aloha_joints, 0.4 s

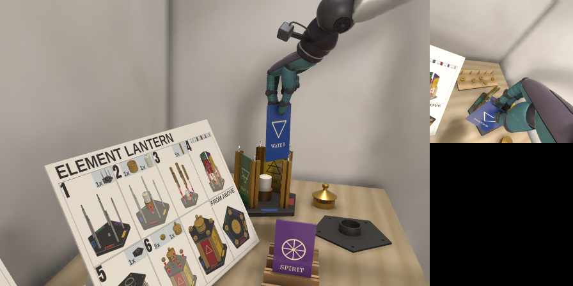R joints 13 1 11 115 -41 41 69, 478 -87 1096, 3 -3 -100, 71 -70 4, 0, tips 15 41 124, 24 55 126, 6 55 125, -10 42 56, -22 42 51. Torso joints 685. Base. Camera 432 821 1255, 20 -94 -26, -98 -21 3
[0.223, 0.009, 0.185, 2.010, -0.719, 0.708, 1.202, 0.00, 0.015, 0.041, 0.124, 0.024, 0.055, 0.126, 0.006, 0.055, 0.125, -0.010, 0.042, 0.056, -0.022, 0.042, 0.051, 0.685, 0.000, 0.000, 0.000]

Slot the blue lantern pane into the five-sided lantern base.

[0.261, 0.216, 0.099, 1.836, -0.830, 0.908, 1.549, 0.00, 0.016, 0.053, 0.120, 0.023, 0.049, 0.123, 0.006, 0.049, 0.122, -0.011, 0.042, 0.056, -0.021, 0.041, 0.052, 0.685, 0.000, 0.000, 0.000]
